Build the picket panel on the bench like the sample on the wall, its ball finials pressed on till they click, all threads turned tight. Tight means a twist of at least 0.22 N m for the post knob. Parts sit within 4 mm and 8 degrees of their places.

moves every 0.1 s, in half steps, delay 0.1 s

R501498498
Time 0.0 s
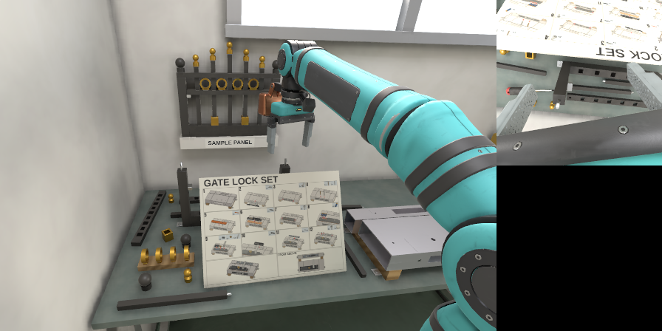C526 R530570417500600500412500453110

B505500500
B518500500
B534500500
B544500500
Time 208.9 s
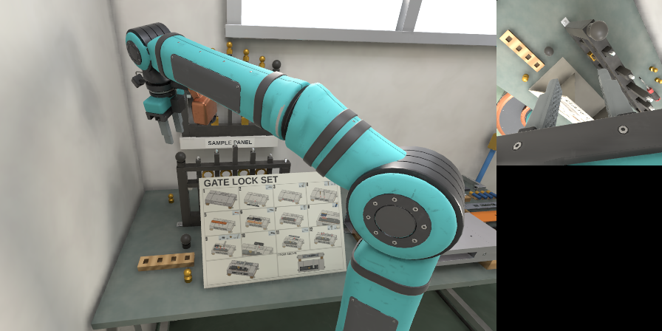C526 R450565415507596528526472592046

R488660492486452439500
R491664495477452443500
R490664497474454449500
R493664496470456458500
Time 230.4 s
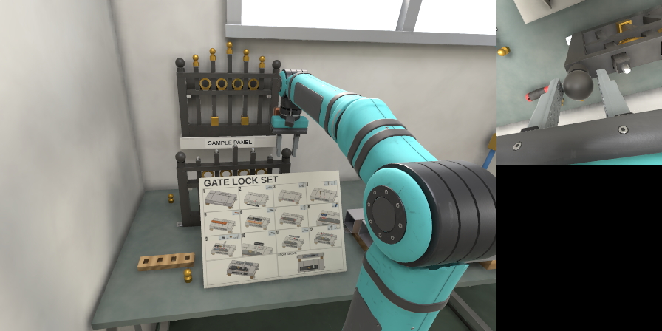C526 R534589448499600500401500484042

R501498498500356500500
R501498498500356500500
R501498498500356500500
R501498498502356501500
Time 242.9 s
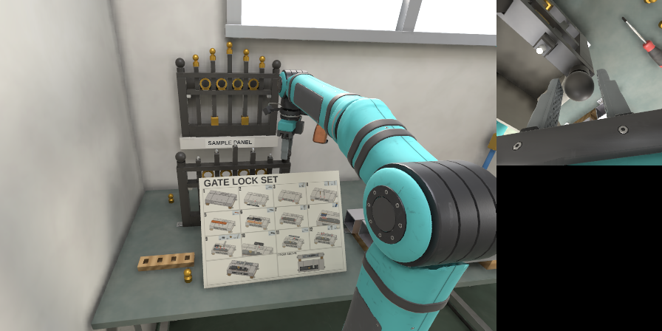C526 R534589448499600500529500596043

R502496496503354499500
R499498497503354499500
R499498497503356499500
R499498497500356500500
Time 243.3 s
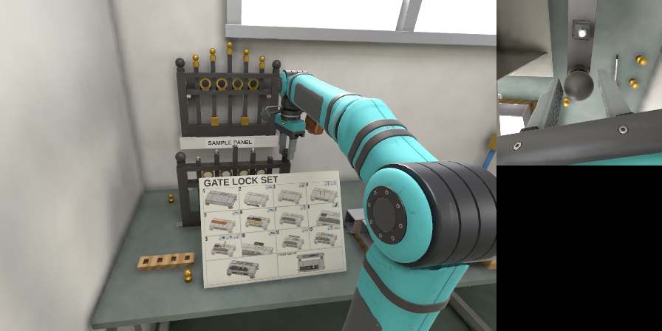C526 R534589448499600500450499586043

R501498498500356500500
R501498498500356500500
R501498498502356501500
R500496496502356501500
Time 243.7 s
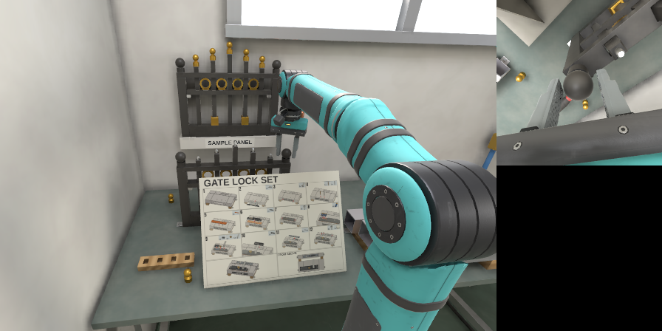C526 R534589448500600500403500523043

R500496496502354501500
R499496497502354501500
R501498498502354501500
R501498498502356501500
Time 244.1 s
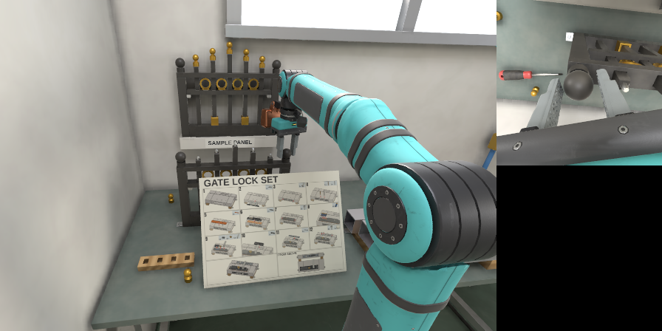C526 R534589448499600500417500445043

R501498498500356500500
R501498498500356500500
R501498498500356500500
R501498498500366500460
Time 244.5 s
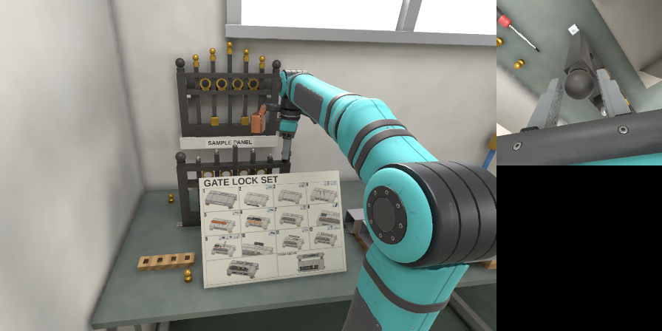C526 R534589448500600500483500402043

R499498497500438500460
R499498497500528500460
R499498497500602500490
R499498497500638500490
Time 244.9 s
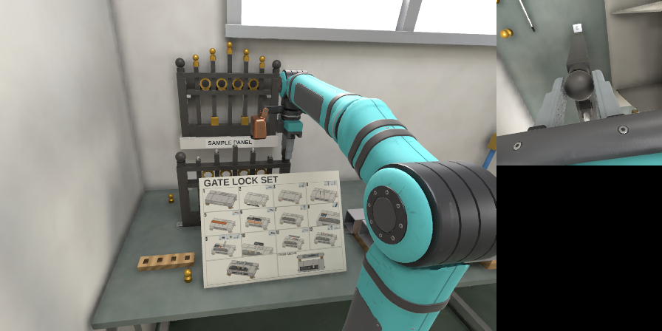C526 R534589448499600500511500401032

R499498497500646500490
R499498497500646500500
R499498497500644500500
R499498497499646502500
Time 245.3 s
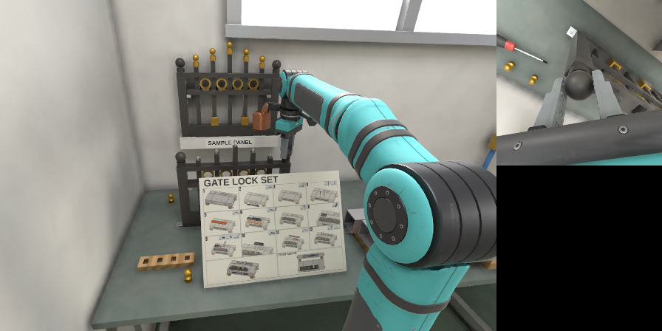C526 R534589448500600501436500423032

R499498497499646502500
R499498497499646502500
R499498497499644502500
R499498497499644502500
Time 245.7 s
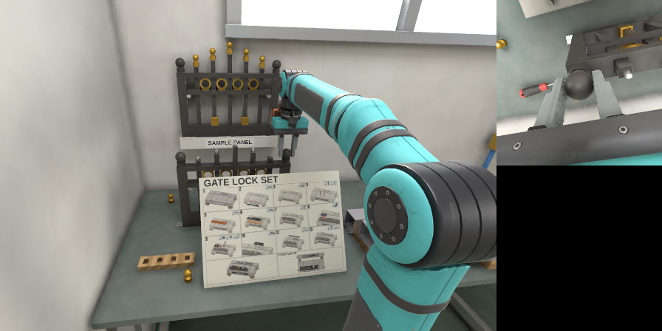C526 R534589448499600501400499494032

R499498497499642502500
R499498497499642502500
R499498497500640500500
R499498497500626500500
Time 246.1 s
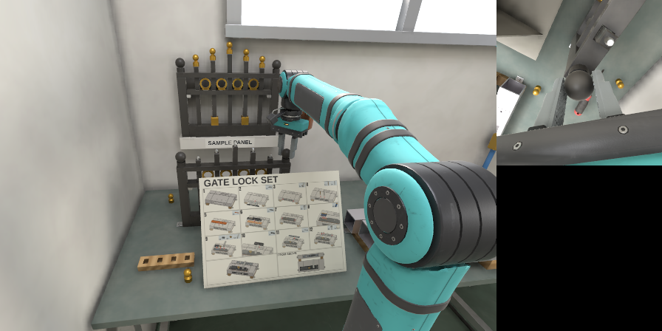C526 R534589448499600501427499568032

R499498497500608500500
R499498497500590500500
R501498498497584501500
R501498498497582501500
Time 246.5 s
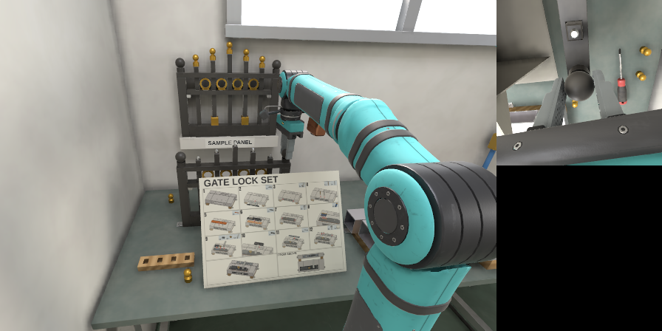C526 R534589448499600501478499597033

R501498498497580501500
R499498497500580500500
R499498497500578500500
R499498497500580500500
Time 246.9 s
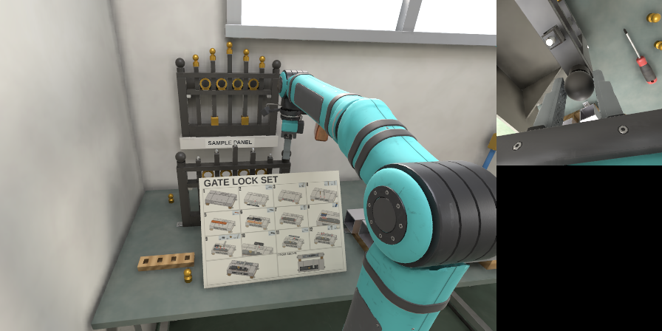C526 R534589448499600500522500598033

R501498498500578500500
R501498498500560500500
R501498498500536500500
hold
